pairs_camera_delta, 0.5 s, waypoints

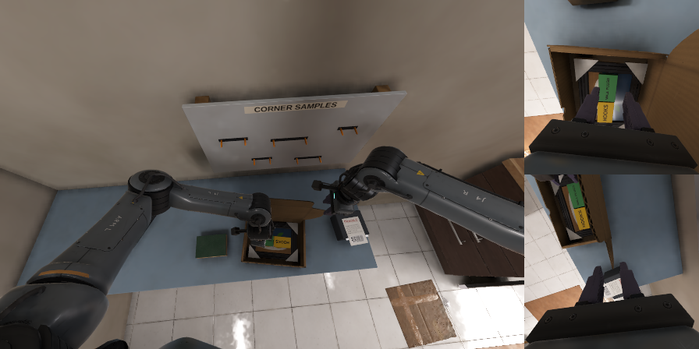R 231 114 655, -9 44 89, 9 -89 45, 31. L -5 254 777, 2 41 91, 19 -90 40, 43. Base. Head 15 63. Camera 914, 0 -45 -89

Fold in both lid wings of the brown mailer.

R: position x=+0 y=-1 z=+0 | L: position x=-109 y=-99 z=-93 rotation rx=+0.9 ry=+15.8 rz=+29.6 grip=-13 | base forward=+0 left=+0 turn_left=+0.0 | head pan=+0.1 tilt=+0.0
